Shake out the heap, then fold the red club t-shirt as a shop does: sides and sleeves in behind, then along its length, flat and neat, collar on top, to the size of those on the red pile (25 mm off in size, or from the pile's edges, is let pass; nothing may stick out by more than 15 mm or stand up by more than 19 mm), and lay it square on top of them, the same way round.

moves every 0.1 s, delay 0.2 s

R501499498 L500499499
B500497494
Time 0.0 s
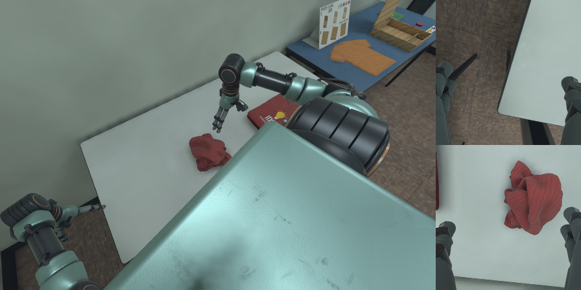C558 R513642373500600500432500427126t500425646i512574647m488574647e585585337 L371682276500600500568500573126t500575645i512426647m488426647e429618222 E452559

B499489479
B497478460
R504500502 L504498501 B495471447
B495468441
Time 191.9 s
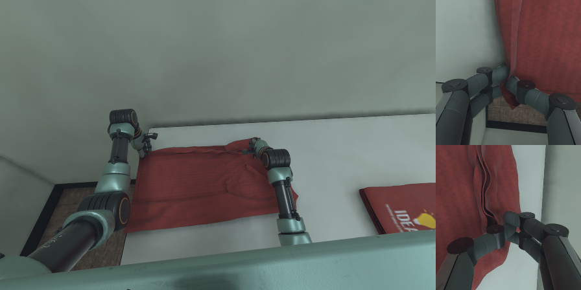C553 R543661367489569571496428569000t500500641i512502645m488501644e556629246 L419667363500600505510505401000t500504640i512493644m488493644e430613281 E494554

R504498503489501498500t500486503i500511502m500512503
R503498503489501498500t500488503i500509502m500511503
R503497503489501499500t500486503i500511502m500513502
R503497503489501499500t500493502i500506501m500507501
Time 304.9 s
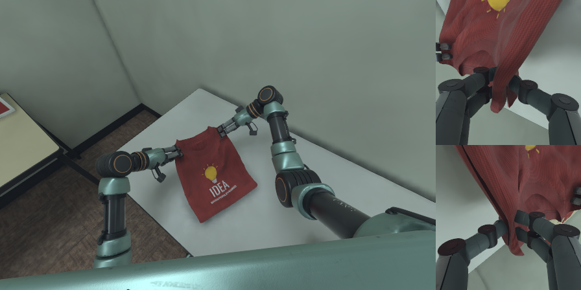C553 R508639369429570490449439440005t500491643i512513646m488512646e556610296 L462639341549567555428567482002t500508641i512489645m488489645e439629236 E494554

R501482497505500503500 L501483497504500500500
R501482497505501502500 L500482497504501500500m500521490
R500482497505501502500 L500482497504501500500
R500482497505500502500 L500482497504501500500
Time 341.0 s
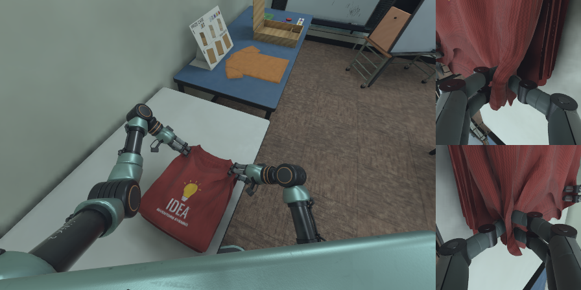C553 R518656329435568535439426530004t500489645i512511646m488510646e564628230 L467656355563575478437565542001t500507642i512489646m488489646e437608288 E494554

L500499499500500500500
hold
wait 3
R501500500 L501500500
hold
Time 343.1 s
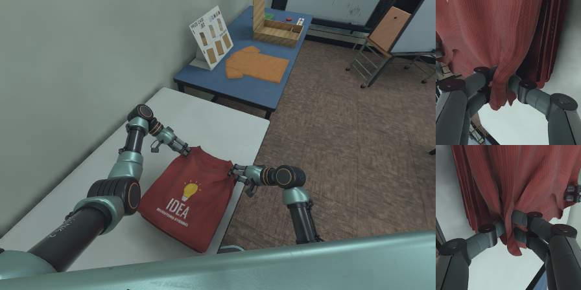C553 R518657328436568535439427531004t500489645i512511646m488510646e564628229 L467657355563574477437566541001t500507642i512489646m488489646e437607290 E494554

R506500496t500493501i500506501m500506501 L495500502t500512504i500493501m500494501
R507500496t500490501i500509501m500509501 L494499503t500515503i500490501m500490501
R507499496t500495500i500504500m500504500 L493499503t500507501i500495501m500494501
R508500495m500503500 L493500503t500503500m500497500
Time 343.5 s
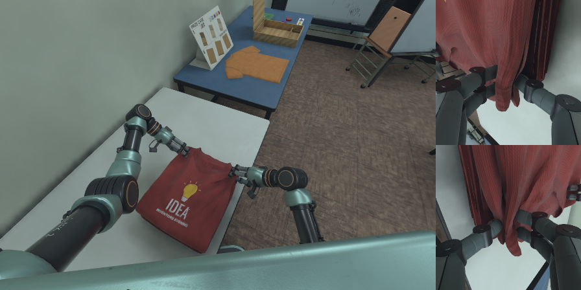C553 R520657327436568535439427531018t500482645i512517647m488517647e566627228 L465657356563574477437566541017t500517645i512483646m488484646e436606290 E494554

R508500495t500499500i500501500m500501500 L493500503i500499500m500499500
R507499495i500501500m500501500 L493499503500500500500
R507499496 L493499502
R507499495500499499500 L492498502501500501500
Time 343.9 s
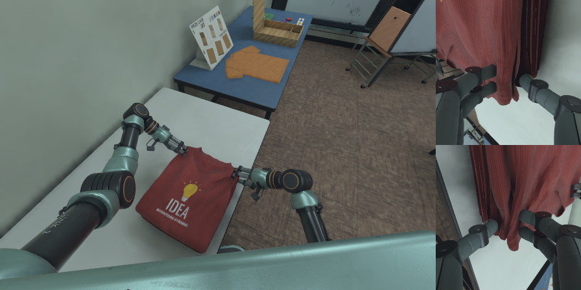C553 R522658326436568535439427531025t500478645i512520647m488520647e572627227 L462658357563574477437566541026t500522646i512479647m488479647e434603293 E494554

R507499495500499498500 L492499502503500501500
R507499494500500498500 L492499502504500502500
R507499494499500498500 L492499501504499502500
R507499495499500498500 L492498501504499502500
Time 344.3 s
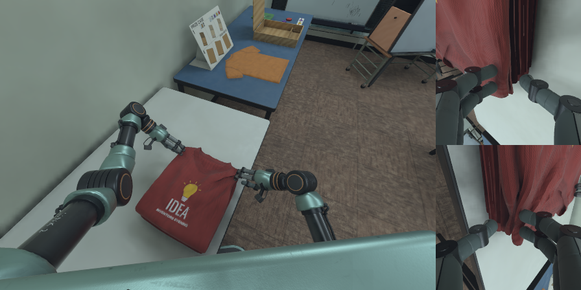C553 R525658324436569534438428530026t500478646i512521647m488521647e576625226 L459657359562575478437565542026t500522646i512479647m488479647e432602294 E494554

R507498495500500497500t500499500i500501500m500501500 L492497502504500501500t500501500i500499500m500499500
R505495495 L494495501503500501500
R502492495500500498500t500498500i500502500m500502500 L496491499503500501500t500502500i500498500m500498500
R501490496499500498500t500498500 L497490496503499501500
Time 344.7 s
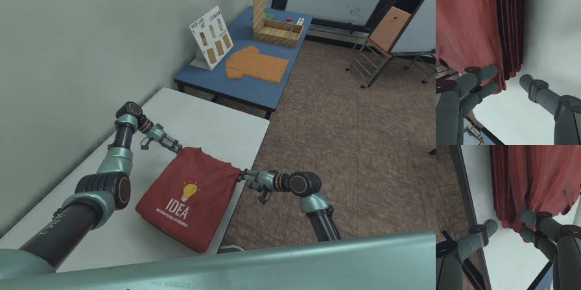C553 R529657322439572534435430531027t500478646i512522647m488521647e580624225 L455657360561578483435561545027t500523646i512478647m488479647e431604292 E494554

R500489496t500497500i500502500m500503500 L497489496503499501500t500502500i500498500m500497500
R500489496500500498500 L497490496503500501500t500502500i500498500m500498500
R500489496500500498500t500497500i500503500m500503500 L497489498503500501500t500503500i500497500m500498500
R501489496500500498500 L497489497502500501500t500502500i500498500
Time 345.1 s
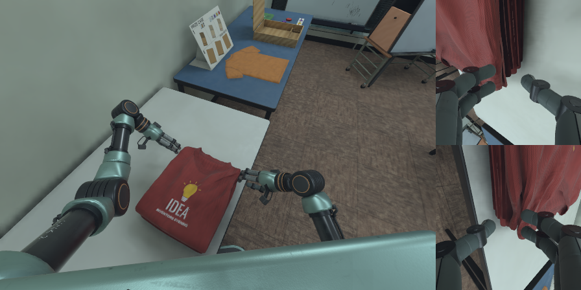C553 R529653321441573533434432531031t500475646i512523647m488524647e581624224 L454653360559579487433558547031t500525646i512477647m488476647e430607289 E494554

R501489496500500498500t500498500i500503500m500502500 L497489497502500501500t500502500i500498500m500498500
R501490495 L497489497503500501500
R500489496500500499500t500498500i500502500m500502500 L497490497503499502500t500502500i500498500m500497500
R500490496499500498500 L497490497503499502500t500502500
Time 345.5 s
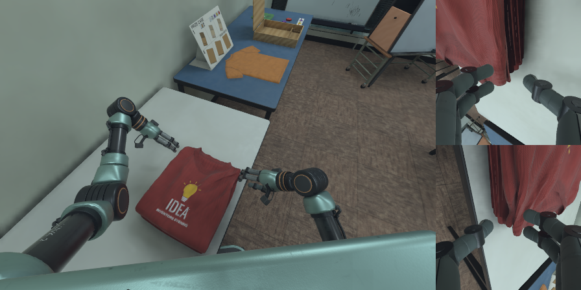C553 R529649319443575533432434532037t500473646i512526647m488526647e581624224 L452649359558581489432555549036t500527646i512474647m488474647e430608287 E494554

R500490496 L498490498
L499493498502500500500
R500497498
R500499499 L500499499500500500500
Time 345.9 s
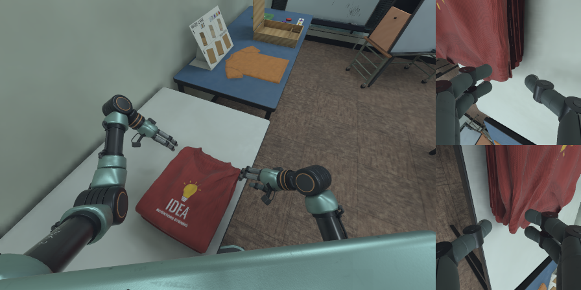C553 R529645318444576533431436532040t500471646i512528647m488528647e581624225 L451645358557582493431552550040t500529646i512473647m488472647e429610285 E494554

hold
L500499499
R501499500t500501500i500499500m500499500 L500499498500499500500t500499500i500501500m500501500
R503497501500501500500 L498497498500494499500
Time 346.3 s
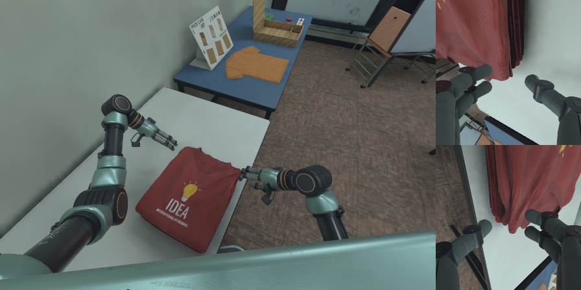C553 R529645318444576533431436532040t500471646i512528647m488528647e581624225 L451645358557582493431552550040t500529646i512473647m488472647e429610284 E494554

R506494503500503500500 L496494498499488497500
R507493504501504501500t500501500i500499500m500499500 L495493498499484496500t500495499i500504499m500504499
R507493505501504501500 L495493498499483496500t500499500i500501500m500501500
R508494504500503501500t500505499i500495499m500496499 L496494498499483497500t500495499i500504499m500504499
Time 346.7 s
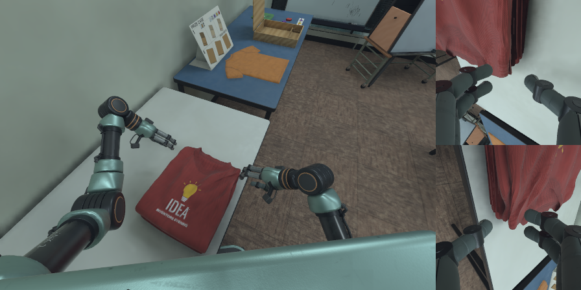C553 R531644319445576534431436534038t500472646i512527647m488527647e583624226 L450644358558581498428553544038t500528646i512473647m488473647e427612282 E494554

R508493505500503501500t500503500i500497500m500497500 L496494498499484497500t500499500i500501500m500502500
R508493505500503501500t500507498i500494498m500494498 L496494498499484496500t500495499i500504499m500504499
R507493505501504501500t500501500i500499500m500498500 L496493498499484496500t500499500i500501500m500502500
R507493504501504501500t500504499i500496499m500496499 L496493498499484496500t500495499i500504499m500504499
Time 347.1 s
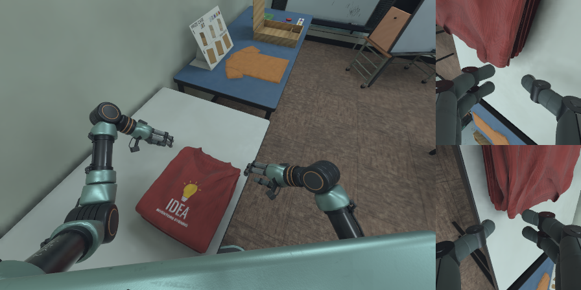C553 R534642321446575537434434537032t500475645i512524647m488524647e592621228 L448642358561578513422558523031t500524645i512476646m488476646e423615275 E494554

R507493504500503501500t500500501i500500501m500500501 L495493498499484497500t500500501i500501501m500501501
R508493505500503501500t500504499i500496499m500497499 L496493498499484497500t500495499i500504499m500503499
R508494505501504501500t500500501i500499501m500499501 L497494498499484497500t500500501i500501501m500501501
R508494505501504501500t500504499i500496499m500496499 L496494498499484496500t500495499i500503499m500503499
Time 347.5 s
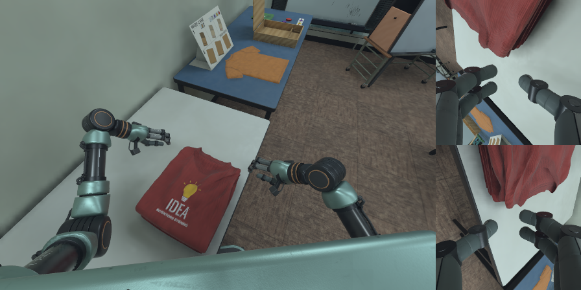C553 R537639324447575540437434540026t500478645i512521646m488521646e600617231 L447639358560575526421562503026t500521645i512479646m488479646e420618268 E494554

R507494504500503501500t500500501i500500501m500499501 L496494498499484496500t500501501i500500501m500501501
R508494505500503501500t500505499i500496499m500497499 L495494498499483496500t500496499i500503499m500503499
R509496506501504501500t500500501i500500501m500500501 L495496498499483497500t500501501i500499501m500499501
R510497507501504501500t500504499i500497499m500497499 L495497498499483497500t500497499i500502499m500502499
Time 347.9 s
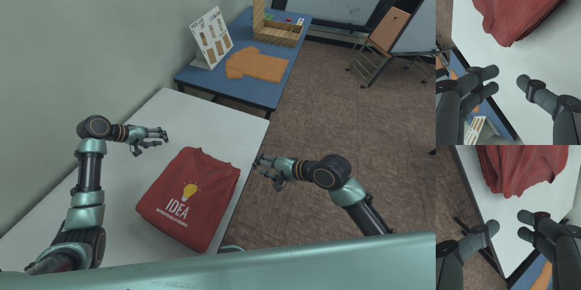C553 R540637326448574543440432543021t500481645i512519646m488519646e607613233 L445637358557573538426566484021t500519645i512481646m488481646e417620262 E494554

R510497506501504501500t500498501i500501501m500501501 L495497498499483496500t500501501i500501501m500501501
R510497506500504501500t500503499i500498499m500498499 L495497498499483496500t500495499i500504499m500503499
R510497506500504501500t500498501i500501501m500501501 L495498498499482497500t500500501i500502501m500502501
R510497507500504501500t500504499i500497499m500497499 L495498498499482497500t500496499i500503499m500503499
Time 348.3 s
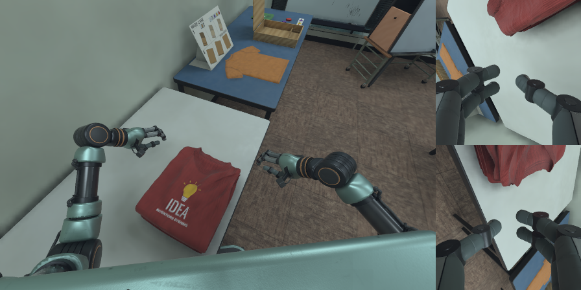C553 R544636329449572546443431546018t500482645i512518646m488518646e615607235 L442636358550571550436569466019t500518645i512482646m488482646e416622255 E494554

R510497507501504501500t500501501i500498501m500498501 L495497498499482496500t500492497i500507498m500507498
R510497506501503501500t500507498i500494498m500495498 L496497498499483496500t500498500i500501500m500501500
R510497506501503501500t500500501i500498501m500498501 L496497498499483497500t500496498i500504499m500503499
R510497507500504501500t500503499i500497499m500497499 L495497499499483497500t500502501i500499501m500499501
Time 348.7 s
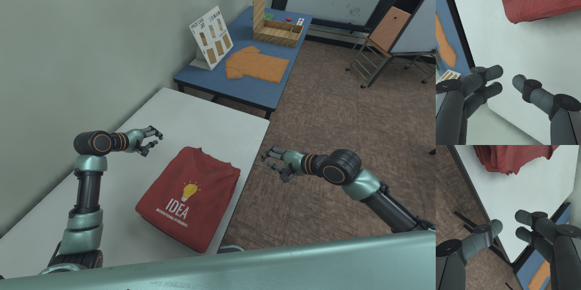C553 R549635333451572549447430548014t500485645i512516646m488516646e621600238 L440635358539570560451571450008t500512643i512487645m488487645e418624250 E494554

R510497506500504501500t500508497i500494498m500494498 L495497499499483497500t500496499i500504499m500503499
R509497506501504501500t500501500i500499500m500499500 L495497498499483496500t500502502i500499501m500499501
R509497506501504501500t500504499i500496499m500497499 L495497498499482496500t500495499i500505499m500505499
R510497506500504501500t500497502i500501501m500502501 L495497498499482497500t500501501i500500501m500499501
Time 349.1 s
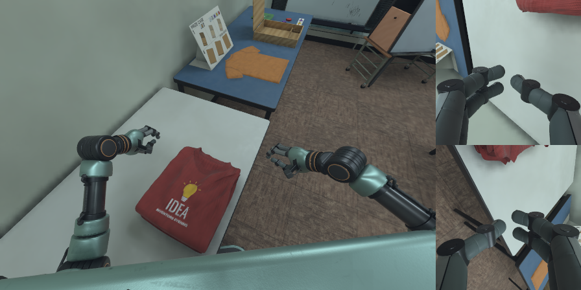C553 R553634336452571552451429551004t500490643i512511645m488511645e627593241 L438634358526569567468572438005t500510643i512488645m488488645e422626246 E494554

R509497506500503501500t500505498i500496499m500496499 L496498499499484497500t500493497i500506498m500506498
R506497504t500499501i500501501m500501501 L497498499499490498500t500504502i500498501m500499501
Rt500497501i500502501
Rt500495502
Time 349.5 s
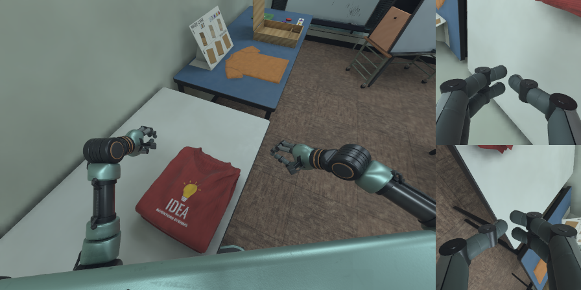C553 R557633339454570555454428553001t500492643i512509645m488510645e631586243 L436633358513569571487572432000t500508643i512491645m488490645e430628245 E494554

Rm500501501
R499499498
hold
B500498502
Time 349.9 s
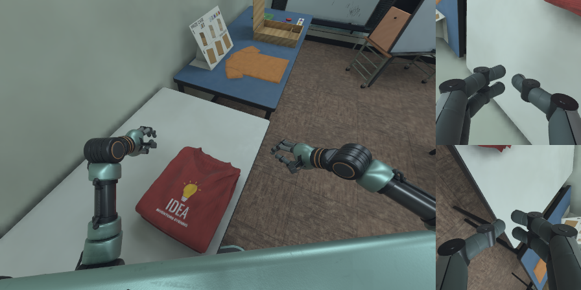C553 R557633339454570555454428553007t500488645i512511646m488512646e632584244 L436633358512570571488572431007t500513646i512489646m488489646e431628245 E494554

B499494509
B498488519
L501499499 B496481529
B496474539
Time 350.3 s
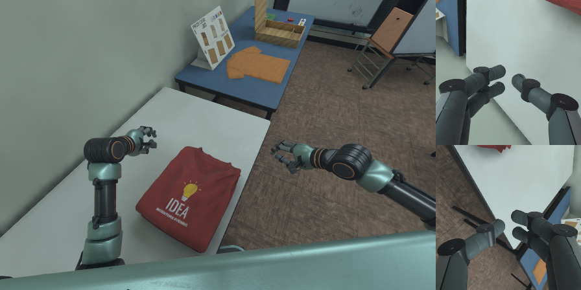C553 R557633339454570555454428553008t500487645i512512646m488512647e632584243 L436633358513570571488572431007t500513646i512488646m488489646e431628246 E494554

B495468547
B495463555
B494458563
B494454569
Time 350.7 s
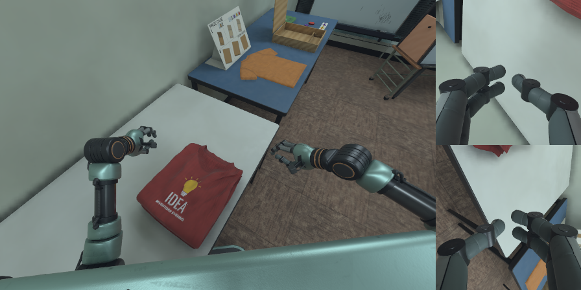C553 R557633339454570555454428553008t500487645i512512646m488512647e632584244 L436633358513570571488572431007t500513646i512488646m488489646e432628246 E494554

B493450576
B493446581
B494445582
B494443585
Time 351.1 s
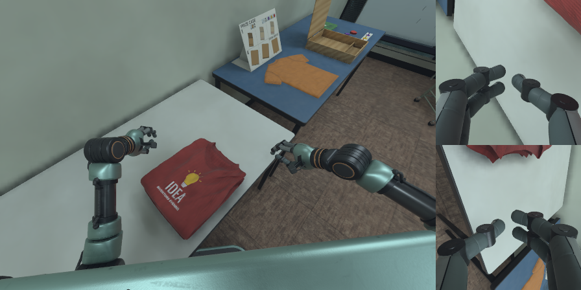C553 R557633339454570555454428553008t500487645i512512646m488512647e630584241 L436633358513570571488572431007t500513646i512488646m488489646e430628248 E494554

B494445584
B493445584
B493446582
B493448579
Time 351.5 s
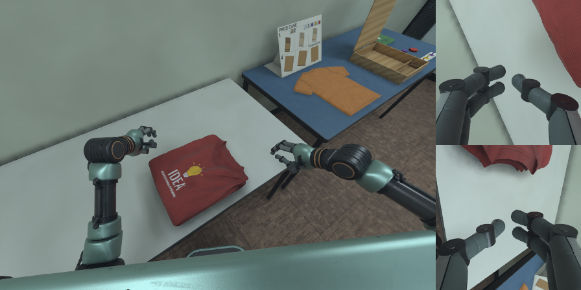C553 R557633339454570555455428553008t500487645i512512646m488512647e629585240 L436633358513570571488572431007t500513646i512488646m488489646e429628248 E494554

B494450575
B494454568
B495458562
B495465554
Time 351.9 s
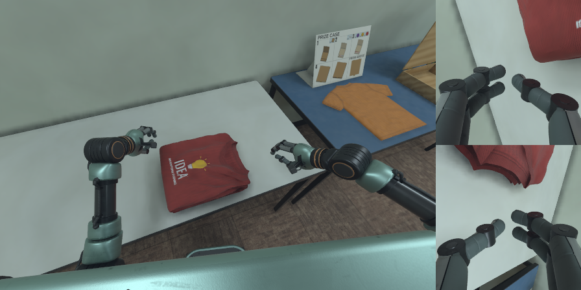C553 R557633339454570555454428553008t500487645i512512646m488512647e632585244 L436633358513570571488572431007t500513646i512488646m488489646e431628246 E494554

B495470547
B496476537
B497481528
B498489517
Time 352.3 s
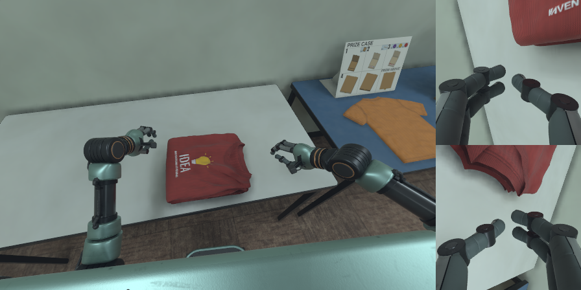C553 R557633339454570555454428553008t500487645i512512646m488512647e630585242 L435633358513570571488572431007t500513646i512488646m488489646e429628246 E494554

hold
hold
hold
L507505506500506500500 B500500501
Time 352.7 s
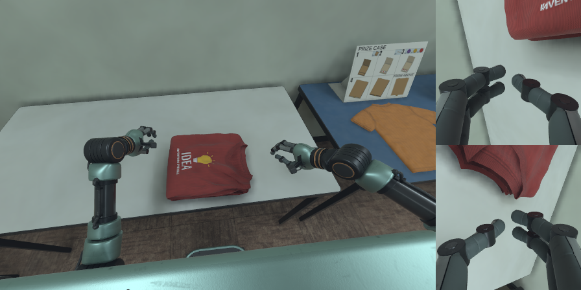C553 R557633339454570555455428553008t500487645i512512646m488512647e631585244 L435633358512570571488572431007t500513646i512488646m488489646e430628245 E494554

L517509513500511500500
L521513517500514500500
L520513516501514500500
L518513516501514499500
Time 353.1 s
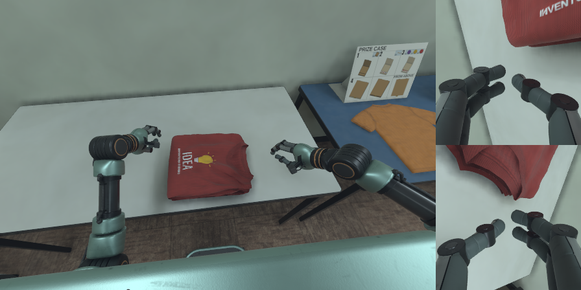C553 R557633339454570555454428553008t500487645i512512646m488512647e632584244 L439635360518570569483572432007t500513646i512488646m488489646e433628248 E494554

L517512515500514499500
L519512516500515500500
L518511515500514500500
L511507510
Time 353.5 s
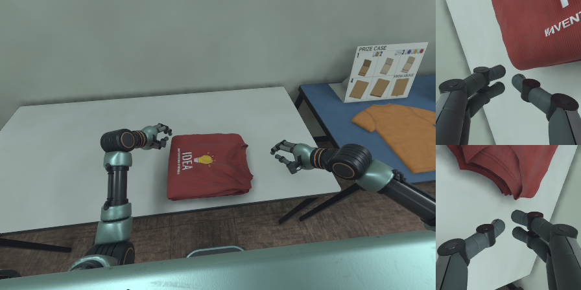C553 R557633339454570555454428553008t500487645i512512646m488512647e632584244 L449642368534569564468572438007t500513646i512488646m488489646e435626255 E494554

L504502503500503500500
hold
hold
hold
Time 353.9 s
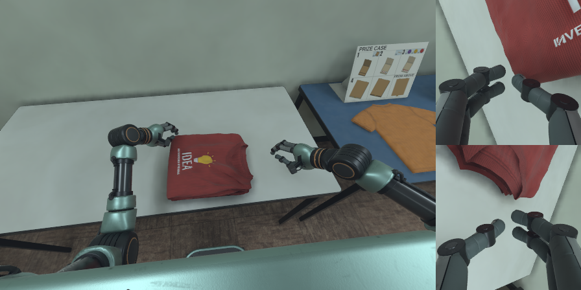C553 R557633339454570555454428553008t500487645i512512646m488512647e632584244 L453644371540570560462572442007t500513646i512488646m488489646e436625260 E494554

hold
hold
L499500499
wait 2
L499499500
hold
L499500499
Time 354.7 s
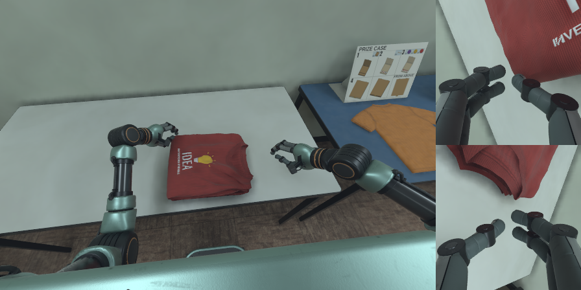C553 R557633339454570555454428553008t500487645i512512646m488512647e632584244 L453644371540570560462572442007t500513646i512488646m488489646e436625260 E494554

L499503499
L499505499
L499505499
L500505498
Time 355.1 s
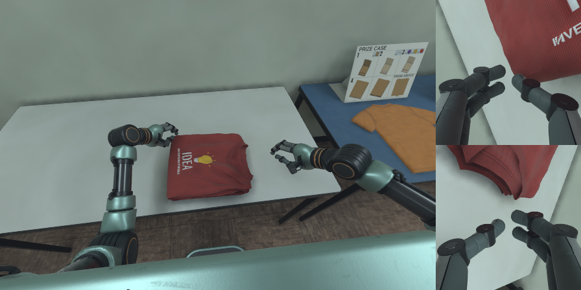C553 R557633339454570555454428553008t500487645i512512646m488512647e632584244 L453645372540570560462572442007t500513646i512488646m488489646e436625260 E494554

L500505499
L500505499
L499505499
L499506499
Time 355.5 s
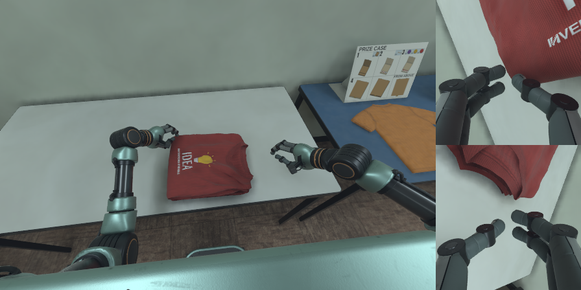C553 R557633339454570555454428553008t500487645i512512646m488512647e632584244 L453648372540570560462572442007t500513646i512488646m488489646e436625259 E494554

L499506499
L500505499
L500505499
L500505499
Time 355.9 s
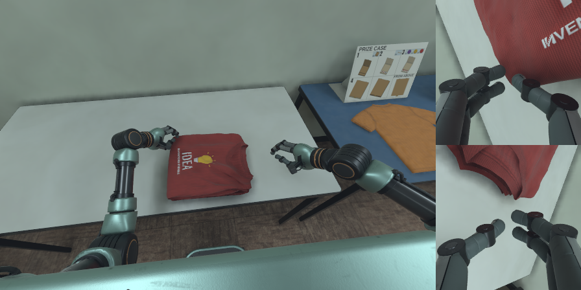C553 R557633339454570555454428553008t500487645i512512646m488512647e632584244 L452650372540570560462572442007t500513646i512488646m488489646e436625259 E494554

L499505499
L499505499
L499505499
L500505499
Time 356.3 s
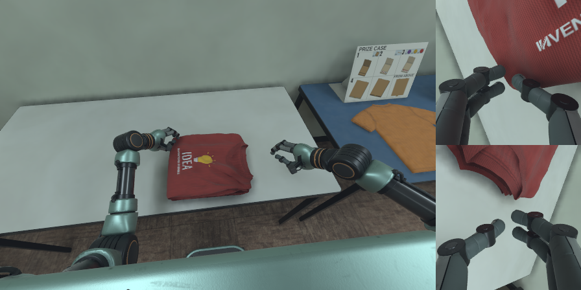C553 R557633339454570555454428553008t500487645i512512646m488512647e632584244 L453653372540570560462572442007t500513646i512488646m488489646e437625259 E494554

L500505499
L500505499
L499505499
L499505499
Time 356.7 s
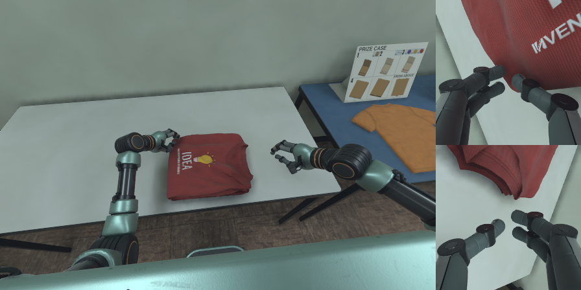C553 R557633339454570555454428553008t500487645i512512646m488512647e632584244 L453655372540570560462572442007t500513646i512488646m488489646e437626258 E494554

L499506499t500501500
L499505499
L500505499
L500506499t500502500
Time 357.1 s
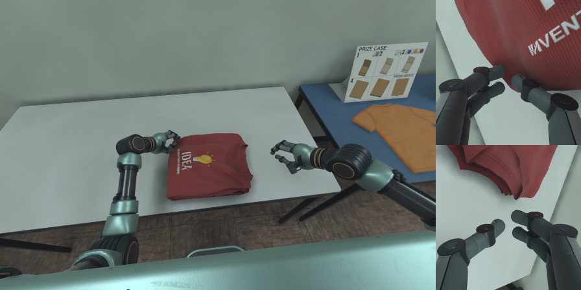C553 R557633339454570555454428553008t500487645i512512646m488512647e632584244 L453657372540570560462572442007t500512645i512488646m488489646e437626258 E494554

L500506499
L499505499
L499505499
L499506499t500503501
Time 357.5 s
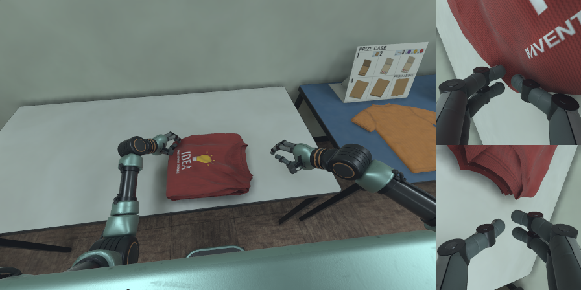C553 R557633339454570555454428553008t500487645i512512646m488512647e632584244 L453660372540570560462572442007t500512645i512488646m488489646e437626258 E494554

L499503499t500503502
L499498499
L499494499t500504502
L500493500t500504502
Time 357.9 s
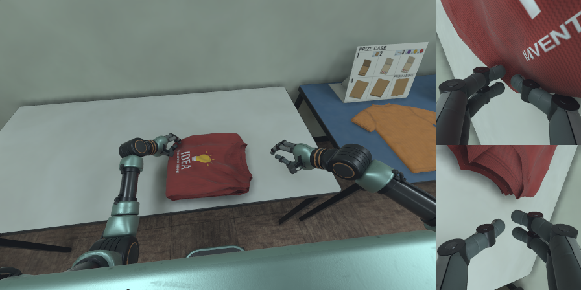C553 R557633339454570555454428553008t500487645i512512646m488512647e632584244 L453662372540570560462572442006t500512644i512488646m488489646e437626258 E494554

L500493500
L500493500t500503501
L499493499
L499493499
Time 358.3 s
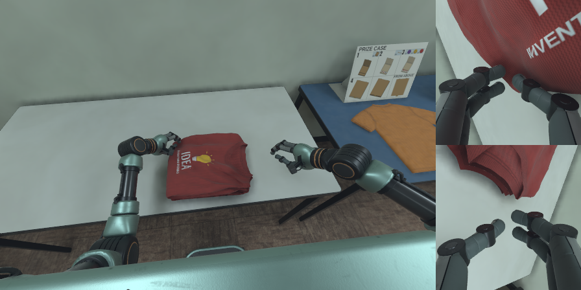C553 R557633339454570555454428553008t500487645i512512646m488512647e632584244 L453660372540570560462572442008t500513646i512488646m488489646e437626258 E494554

L499493499
L499493499
L499493499t500499499
L500493499t500498499
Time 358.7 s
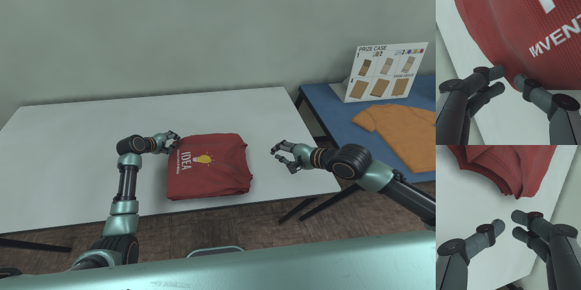C553 R557633339454570555454428553008t500487645i512512646m488512647e632584244 L453658372540570560462572442010t500515646i512488646m488489646e437626258 E494554

L500492500
L500492500
L499493499
L499494499
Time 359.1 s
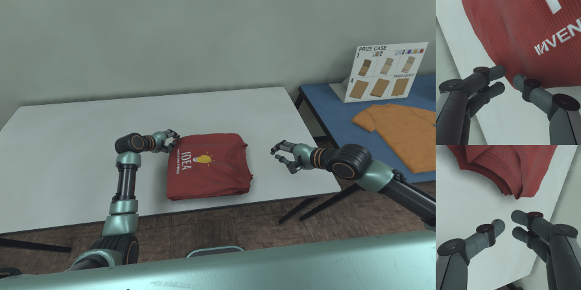C553 R557633339454570555454428553008t500487645i512512646m488512647e632584244 L453655372540570560462572442008t500514646i512488646m488489646e437626258 E494554

L499493499
L500493499
L500495499
hold
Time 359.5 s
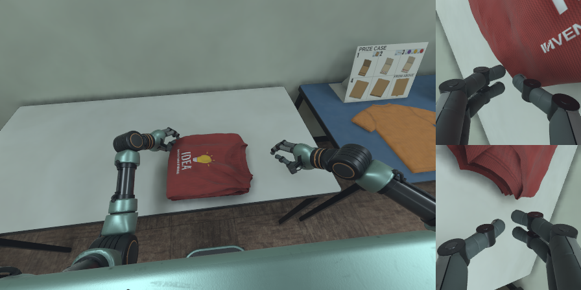C553 R557633339454570555454428553008t500487645i512512646m488512647e632584244 L453652372540570560462572442008t500514646i512488646m488489646e437625259 E494554

hold
hold
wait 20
L501488492500501500500
L503479483501502500500
